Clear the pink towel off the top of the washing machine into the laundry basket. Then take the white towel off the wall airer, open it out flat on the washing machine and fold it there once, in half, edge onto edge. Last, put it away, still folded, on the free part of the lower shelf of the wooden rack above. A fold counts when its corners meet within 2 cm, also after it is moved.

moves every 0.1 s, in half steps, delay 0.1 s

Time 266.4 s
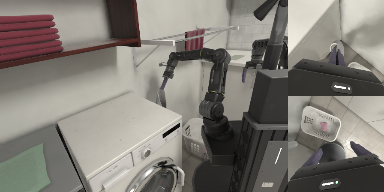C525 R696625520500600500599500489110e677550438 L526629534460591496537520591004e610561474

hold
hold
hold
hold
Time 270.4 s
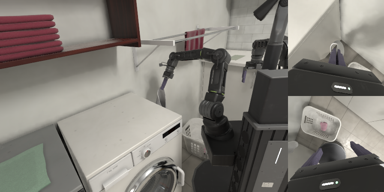C525 R696625520500600500599500489110e677550438 L526629534460591496537520591004e610561474

L502498496503498500500
L503498495506492498500
L505496493509486498500
L506496492514480499500
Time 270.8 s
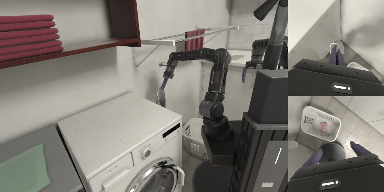C525 R696625520500600500599500489110e677550438 L526629533460592497535518592004e610561473

L511498491517474499500
L511498488519470498500
L510498490520470499500
L510498490520470499500
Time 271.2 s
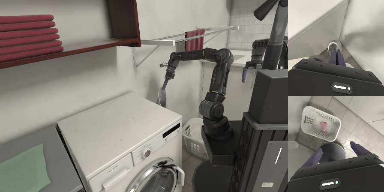C525 R696625520500600500599500489110e677550438 L528629532462592501517506598004e614562472

L511498488519470498500
L511496488520472496500
L511496488522470498500
L510498490519470498500
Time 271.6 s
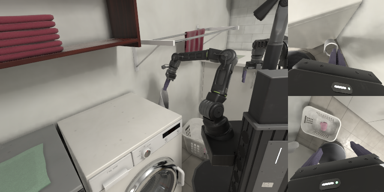C525 R696625520500600500599500489110e677550438 L530628529462592508491488599004e621563468

L510498490519470498500
L508498488519470498500
L510498487519470498500
L510498490520472499500
